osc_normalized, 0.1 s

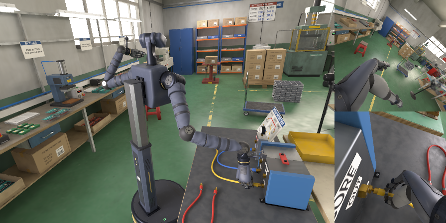R 200 -716 55, 46 -7 -88, -83 -39 -40, 11, tips 15 27 124, 24 52 126, 6 53 126, -10 40 66, -21 39 59. L 227 433 712, 87 -40 -31, -40 -91 4, 96, tips 15 12 123, 21 -106 124, 4 -106 125, -13 -107 122, -28 -104 102. Base. Camera -612 -1141 867, 51 77 -38, 82 -57 -6

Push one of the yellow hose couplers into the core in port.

[0.001, -0.002, -0.002, 0.000, 0.000, 0.000, 1.00, 0.003, 0.040, -0.008, -0.003, -0.028, -0.004, -0.002, -0.006, -0.007, 0.000, 0.000, 0.000, 0.000, 0.000, 0.000, 0.000, 0.000, 0.000, 0.000, 0.000, 0.000, -1.00, 0.000, 0.000, 0.000, 0.000, 0.000, 0.000, 0.000, 0.000, 0.000, 0.000, 0.000, 0.000, 0.000, 0.000, 0.000, 0.000, 0.000, 0.000]
